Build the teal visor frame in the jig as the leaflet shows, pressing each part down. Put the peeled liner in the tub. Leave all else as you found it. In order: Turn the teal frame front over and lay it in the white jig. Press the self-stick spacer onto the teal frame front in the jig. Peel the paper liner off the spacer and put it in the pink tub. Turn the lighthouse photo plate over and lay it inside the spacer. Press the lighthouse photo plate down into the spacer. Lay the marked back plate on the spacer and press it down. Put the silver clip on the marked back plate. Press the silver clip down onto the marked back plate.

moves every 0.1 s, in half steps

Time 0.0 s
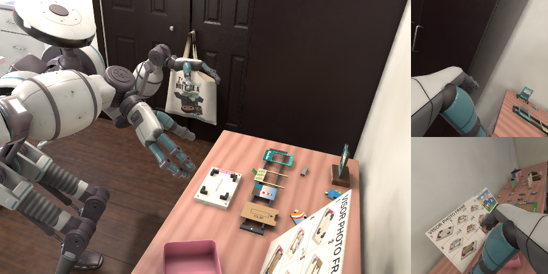C533 R497620423582557498499498400119t521486652i530630654m506630655e378589368 L507654603545553428412516456119t521513652i530370654m506370654e400728654

hold
Li499500500m500502500
Li497500500m500524498
Li494500500m500554482
Li493500499m502566454
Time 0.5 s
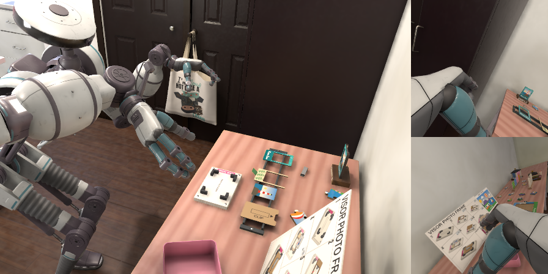C533 R497620423582557498499498400119t521486652i530630654m506630655e378589368 L507654603545553428412516456101t521514652i525371653m506413644e400728654

Lm503547449
Lm502519464
Lm501505486
Lm500502492
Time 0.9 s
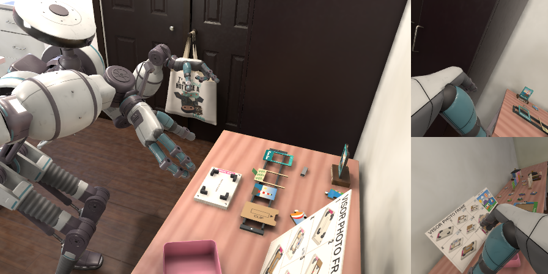C533 R497620423582557498499498400119t521486652i530630654m506630655e378589368 L507654603545553428412516456083t521514652i522374654m508446598e400728654

Lm500500494
Ri499500500m500498500
Ri497500500m500476498
Ri494500500m501446482
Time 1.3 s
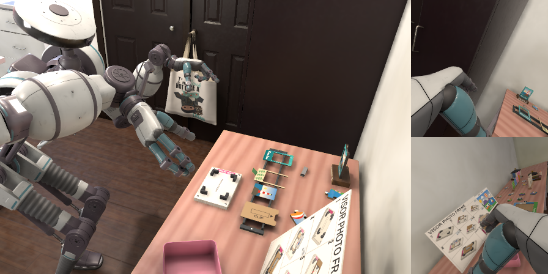C533 R497620423582557498499498400115t521486652i528629654m506614653e378589368 L507654603545553428412516456083t521514652i522374654m508445593e400728654

Ri493500499m502434454
Rm502453449
Rm502480464
hold
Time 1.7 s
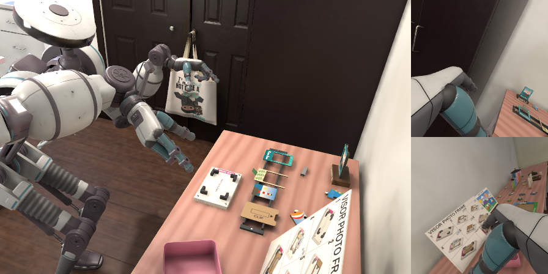C533 R497620423582557498499498400084t521486652i522626654m508555600e378589368 L507654603545553428412516456083t521514652i522374654m508445593e400728654

Rm500499492
Rm500500494
R500496500m500500496 L500496500
R498486499e493472506 L500486500e492480514
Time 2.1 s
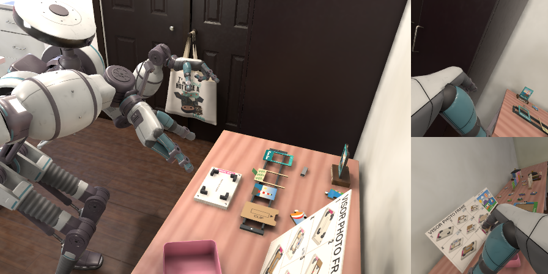C533 R497620423582557498499498400083t521486652i522625654m508554593e378589368 L507654603545553428412516456083t521514652i522374654m508445593e400728654

R498474499e487448510 L500474500e487462521
R497460501e486432514 L497460501e486450520
R497452501e488428515 L497454501e490446520
R500442500e485424516 L500444500501500498500e498438523
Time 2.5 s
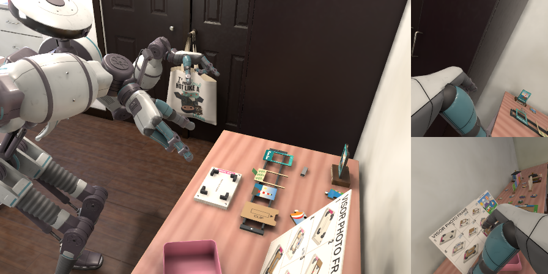C533 R496611423582557498499498400083t521486652i522625654m508554593e375576371 L506645603545553428412516456084t521514652i522374654m508445593e398718659

R500446500500500500500e486430514 L500446500e501442520
R500452500e489438511 L500452500e499448513
R500456500e492442510 L500456500e497452507
R501456498e492440510 L500456500e497452507
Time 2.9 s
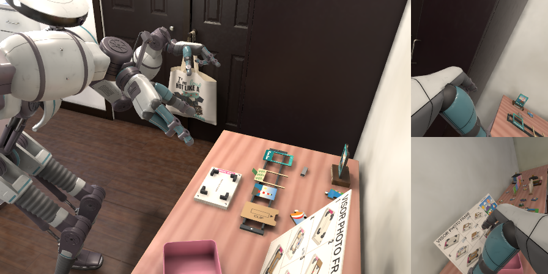C533 R497601423582557498499498400083t521486652i522625654m508554593e372563373 L507634603546553428412517456084t521514652i522374654m508445593e398706662

R498454499e492440510 L500456500e497452507
R497454501e492440510 L500456500e497452507
R500456500501500498500e492440510 L500454500e498452506
R500456500e494440510 L499454502e496452505
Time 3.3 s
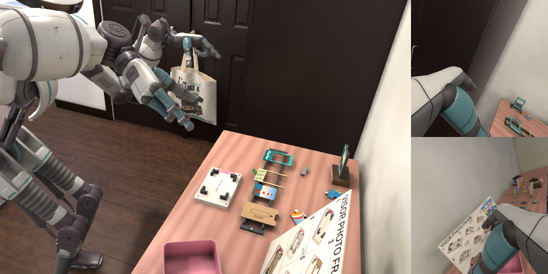C533 R496591423583556498499498400083t521486652i522625654m508554593e371550375 L506625603546553428412517456084t521514652i522374654m508445593e398696663

R500456500e494440510 L500456500e494452504
R500456500e494438510 L500456500e494452504
R500454500e493436512 L500454500e494450504
R498454499e495434513 L500456500e492450503
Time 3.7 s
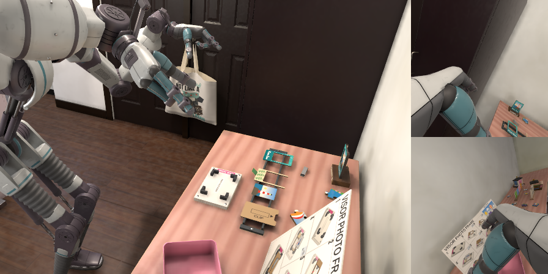C533 R496581423583556498499498400083t521486652i522625654m508554593e369537378 L507615603546553428412517456084t521514652i522374654m508445593e397686664

R500458500e495432513 L500458500e490450505
R500464500e499434514 L500464500e485454500
R503476499499500502500e503438514 L500476500e479460498
Re505458510 L502492501499500502500e483474500
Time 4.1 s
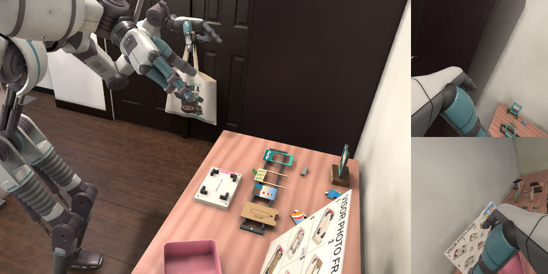C533 R497575423583556498499498400083t521486652i522625654m508554593e368524380 L506609603546553428412516456084t521514652i522374654m508445593e394676664

R503502499 L502502501e490490503
Le499498504
R500498500
R498496499500500500500
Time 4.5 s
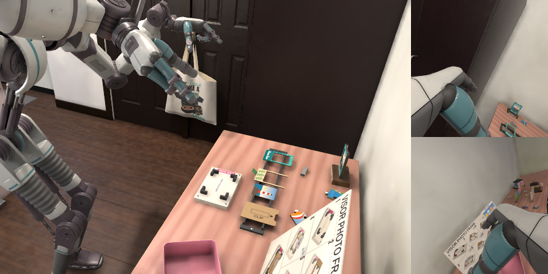C533 R497576423582557498499498400083t521486652i522625654m508554593e369522381 L507609603545553428412516456084t521514652i522374654m508445593e393675665

L498498499
B500499499
B499495498
R500498500 B497489495
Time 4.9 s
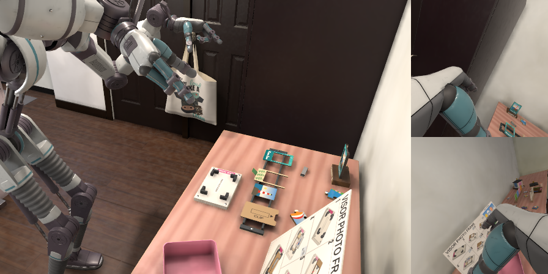C533 R496576422582557498499498400083t521486652i522625654m508554593e368522380 L507610602545553428411516456084t521514652i522374654m508445593e393675664

B496482492
B495477488
B494472486
B493468484
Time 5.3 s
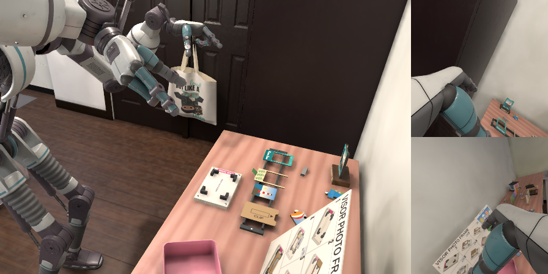C533 R489576406582557495495498400083t521486652i522625654m508554593e361522371 L506609586542553426410516459084t521514652i522374654m508445593e394675654

B492465483
B491464482
B491463482
B492464482
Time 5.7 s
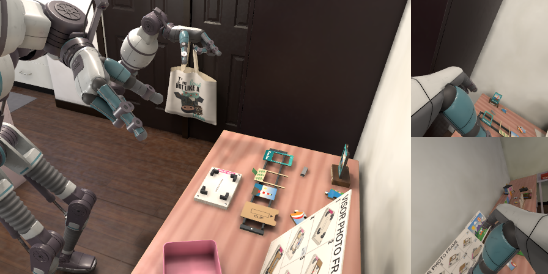C533 R477575384582557491490498401083t521486652i522625654m508554593e348522356 L503609563539553424408516464084t521514652i522374654m508445593e395675637

B492466483
B493469485
B494472487
B495477489
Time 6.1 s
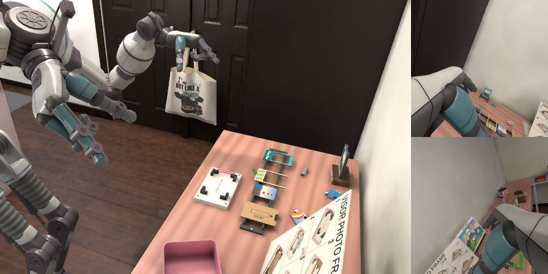C533 R467576366581557487486498401083t521486652i522625654m508554593e336522343 L500609543535553423407516468084t521514652i522374654m508445593e396675621

B496483491
B497489494
hold
hold
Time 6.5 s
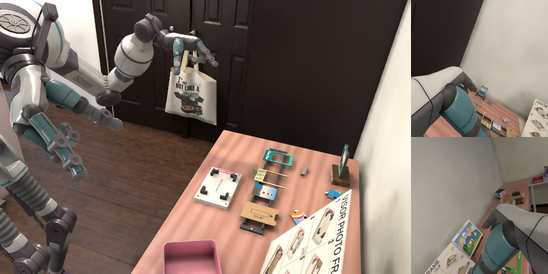C533 R463576360581557486485498401083t521486652i522625654m508554593e330522338 L499609537534553422406516469084t521514652i522374654m508445593e396675615

hold
hold
hold
hold
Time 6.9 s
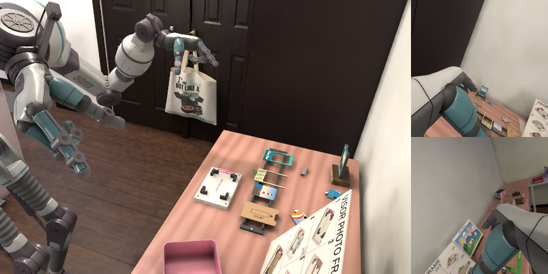C533 R463575361581557486484498401083t521486652i522625654m508554593e331522338 L500609538534553422406516469084t521514652i522374654m508445593e396675616

hold
hold
hold
hold
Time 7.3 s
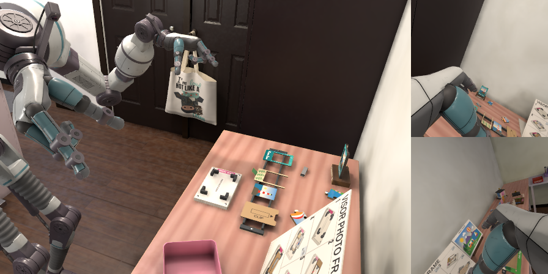C533 R463575361581557486484498401083t521486652i522625654m508554593e331522338 L499609538534553422406516469084t521514652i522374654m508445593e396675616

hold
hold
R500502500502500501500
R498504499504500501500
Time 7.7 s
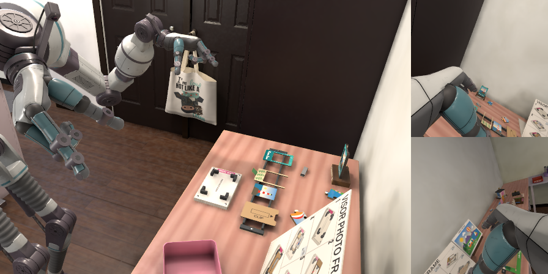C533 R463576361581557487484499401083t521486652i522625654m508554593e331522338 L499609538534553422406516469084t521514652i522374654m508445593e396675616

R497508501506500500500
R496512500511500500500e492504499
R495516502514500501500e490504498
R495516502518502503500e489508496
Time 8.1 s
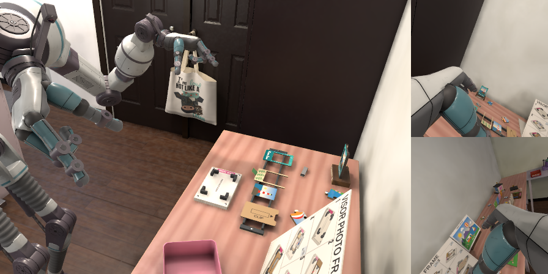C533 R462578362581559491484507401083t521486652i522625654m508554593e329523338 L499609538534553422406516469084t521514652i522374654m508445593e396675616

R492520503521502502500e486512492
R493522506525500501500e481514493
R492524510527500502500e481516493
R490526513532502502500e482520491
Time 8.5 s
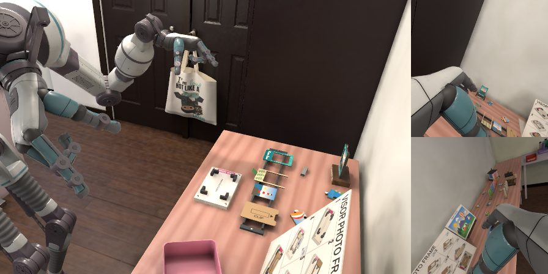C533 R461584364580560501483524404083t521486652i522625654m508554593e326526336 L499609538534553422406516469084t521514652i522374654m508445593e396675616

R491524518534502501500e478522489
R492522520539500500500e476522490
R492522525540500501500e477524489
R492520531545502501500e477528487
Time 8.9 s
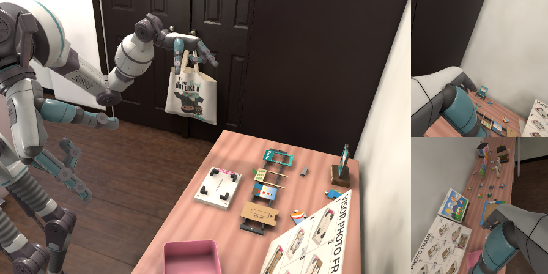C533 R459588369580558517482550415083t521486652i522625654m508554593e321531334 L499609538534553422406516469084t521514652i522374654m508445593e396675616

R492516536548502498500e477530489
R495508539551502496500e475534488
R498500542553502495500e475536486
R501494548556502494500e478540485
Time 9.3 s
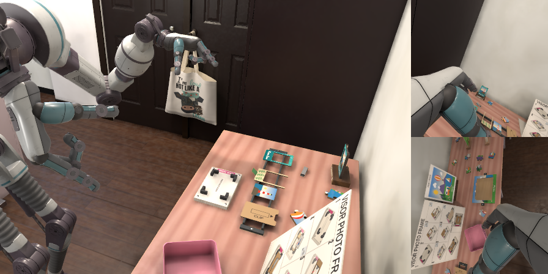C533 R458589379582546535483578440083t521486652i522625654m508554593e317537331 L499609538534553422406516469084t521514652i522374654m508445593e396675616

R502484550559504491500e478542485
R504474549564504491500e478546485
R505462547566504491500e481550484
R508452544568504490500e482552484
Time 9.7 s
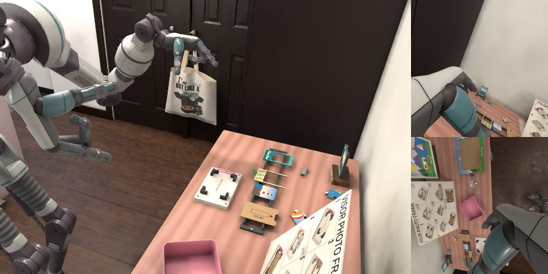C533 R459582389585521547486597481083t521486652i522625654m508554593e313545328 L499609538534553422406516469084t521514652i522374654m508445593e396675616

R511442539569506488500e485554483
R513434533571508489500e488558482
R515424523573508488500e491558484
R515420512575510489500e495560485
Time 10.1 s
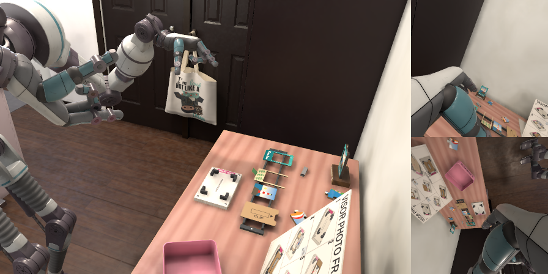C533 R462566395589490545494594533083t521486652i522625654m508554593e310555326 L499609538534553422406516469084t521514652i522374654m508445593e396675616

R514412501575510489500e498564484
R516412491576512491500e500566483
R518414477578512492500e506566485
R520418467578512494500e512566485
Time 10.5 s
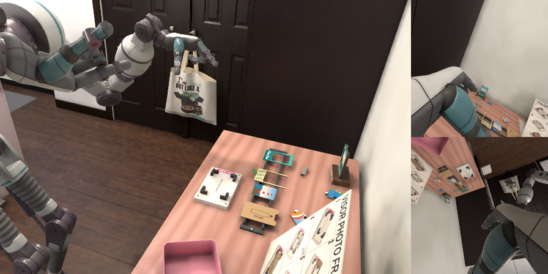C533 R465547392591467524503563577083t521486652i522625654m508554593e310566323 L499609538534553422406516469084t521514652i522374654m508445593e396675616

R519424456577512496500e518564488
R521432446577512500500e518562488
R523442440578512503500e521560489
R524450439575512506500
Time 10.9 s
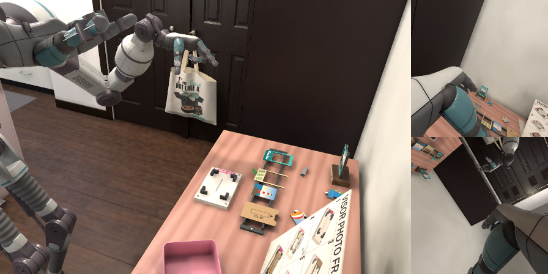C533 R470533379593463495510513599083t521486652i522625654m508554593e313577321 L499609538534553422406516469084t521514652i522374654m508445593e396675616

R527464437572512509500
R525470441569510510500
R526482446567508511500
R526490450565506515500e535542494
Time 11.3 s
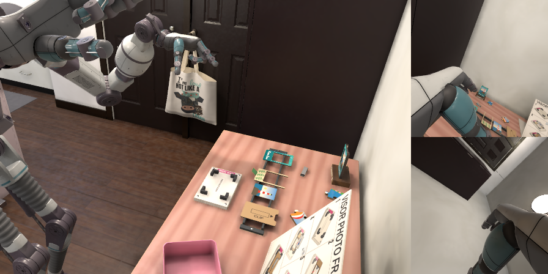C533 R475529366595480475517466593083t521486652i522625654m508554593e318586319 L499609538534553422406516469084t521514652i522374654m508445593e396675616

R530504456564504519500e536538495
R538526459567502526500e545542496
R546546464567502531500
R551568473567500537500
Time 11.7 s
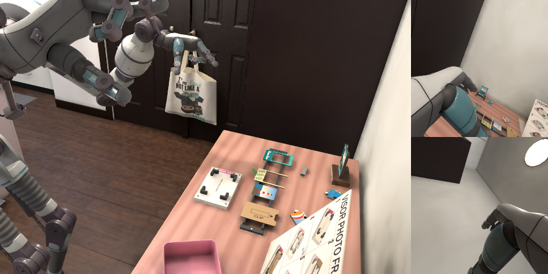C533 R483537358595512472529432568083t521486652i522625654m508554593e326594319 L499609538534553422406516469084t521514652i522374654m508445593e396675616

R554580489568496540500
R552590503569494544500e559546502
R550598522566492545500e567548505
R547608538565490549500e566542507
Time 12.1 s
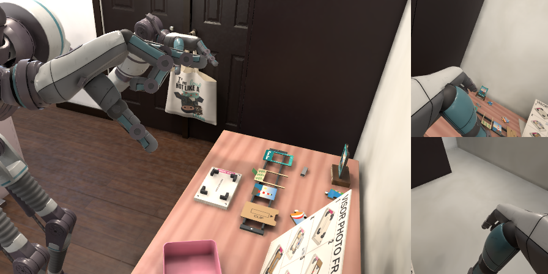C533 R493558361585551493551420533083t521486652i522625654m508554593e338603319 L499609538534553422406516469084t521514652i522374654m508445593e396675616

R549620551563488553500e567542509
R546618559557490551500
R540622561550492548500
R536620561544494545500
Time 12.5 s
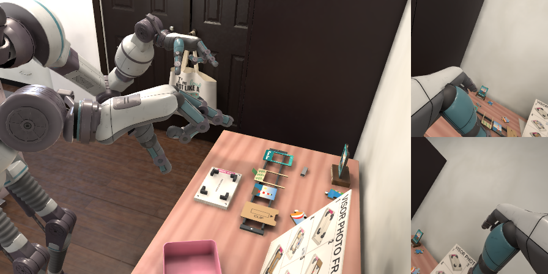C533 R501584374561575524576435507083t521486652i522625654m508554593e352612322 L500609538534553422406516469084t521514652i522374654m508445593e396675616

R530616561541496544500
R526610560536498540500
R522602558531500536500
R517594556527500534500
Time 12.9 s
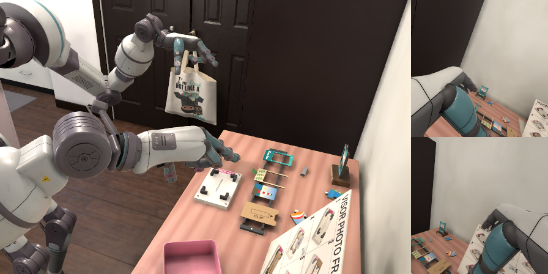C533 R506607388539581545591459495083t521486652i522625654m508554593e362622326 L499609538534553422406516469084t521514652i522374654m508445593e396675616

R513586555525500534500
R509576553522498530500
R506568550519500527500
R501560546518500526500
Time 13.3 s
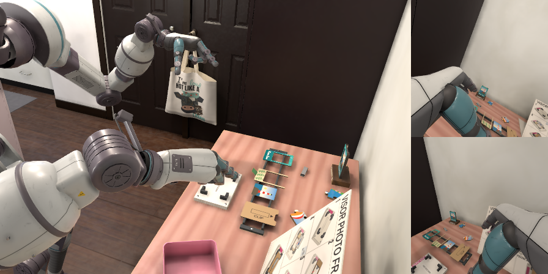C533 R507623399521579558598481491083t521486652i522625654m508554593e369629331 L500609538534553422406516469084t521514652i522374654m508445593e396675616

R501554541515500523500
R501544535512500520500
R499538530509500516500
R499530525507500514500
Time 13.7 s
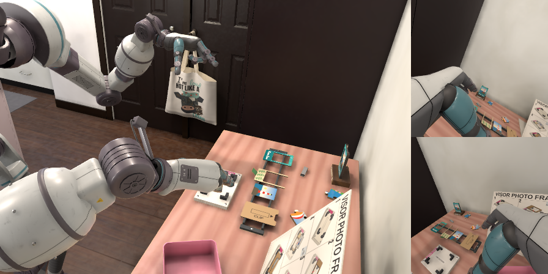C533 R506632407510576565599496490083t521486652i522625654m508554593e374633334 L499609538534553422406516469084t521514652i522374654m508445593e396675616

R499522519506500511500
R499512513504500506500
R500506506501500503500
hold
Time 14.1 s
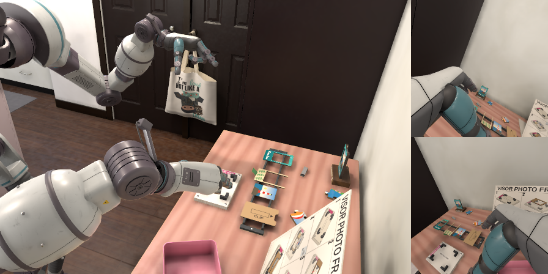C533 R506635409507574567599500490083t521486652i522625654m508554593e375634335 L499609538534553422406516469084t521514652i522374654m508445593e396675616

hold
Rt500501500i499499500 L510506497502502501500t500499500i499501500
Rt500504501i500495500 L519516495502504501500t500496501i499505500
Rt500507501i500493500 L535526492504508501500t500493501i500505500
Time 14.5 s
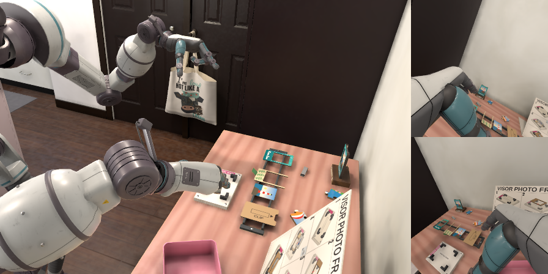C533 R506634409507574566599500490077t522489652i522619656m508554593e375634335 L502611537532554422405516471077t522511652i521382656m508445593e396674616

Rt500509501i500493499 L549536489506510502500t500491501i500501499
Rt500510501i500494499 L564548484507514503500i500497498
Rt500510500i500493499 L576558481507516503500t500495500i500496498
Rt500511500i500492500 L585564480509518506500t500495500i500495498
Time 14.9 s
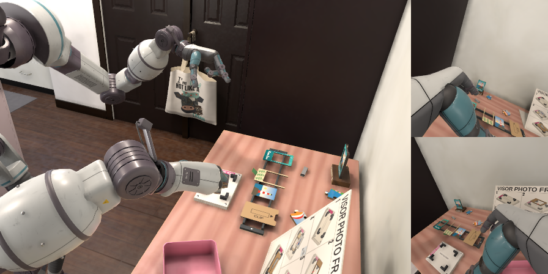C533 R506634409507575566599500490060t522502653i522610655m508554593e375634335 L516622534523559422403514483066t522502653i522386657m508445593e401672615

Rt500511500i500490500 L590566479509520504500i500495498
Rt500510500i500490500 L592566480509520504500i500493498
Rt500511500i500496500 L591568478509518504500t500490501i500503500m500500498e561488470
Rt500509500i500496500 L591566478509518504500t499500500i500493498m500501500e565490461
